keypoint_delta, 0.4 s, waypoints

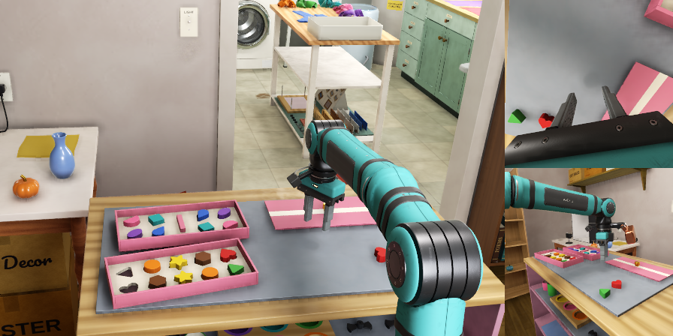R 194 768 1294, -1 100 0, -71 -1 71, 48. Base. Camera 852, 2 44 90, 100 -4 0

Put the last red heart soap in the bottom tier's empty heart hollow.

R660518464502500501500500499 B500500500
